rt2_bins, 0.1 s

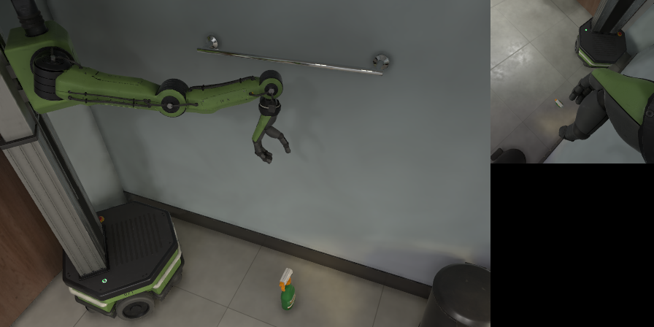R 633 -431 860, 39 -39 -84, -77 37 -52, 54, tips 15 12 124, 21 81 126, 4 81 125, -12 82 122. Camera 299 -1367 1684, 18 74 -65, 94 -32 -11

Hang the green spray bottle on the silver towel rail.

0 128 128 120 128 128 128 112 128 128 128 128 128 128 128 128 128 128 128 128
